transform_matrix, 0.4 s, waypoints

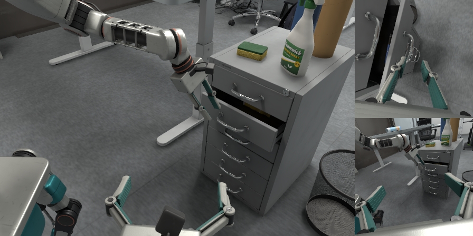R 554 -58 287, 11 97 -22, 99 -10 3, 144. L 668 400 107, 50 1 -87, -62 -69 -37, 40. Camera 558 -367 670, 0 79 -62, 100 1 1
right matrix: -0.010 0.994 0.109 0.554 0.224 -0.104 0.969 -0.058 0.974 0.034 -0.222 0.287; gripper: 0.144
left matrix: 0.606 -0.621 0.497 0.668 -0.721 -0.692 0.015 0.400 0.335 -0.367 -0.868 0.107; gripper: 0.040

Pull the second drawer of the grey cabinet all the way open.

right matrix: -0.010 0.994 0.108 0.553 0.223 -0.103 0.969 -0.058 0.975 0.034 -0.220 0.287
left matrix: 0.568 -0.652 0.503 0.704 -0.759 -0.650 0.015 0.403 0.317 -0.390 -0.864 0.079
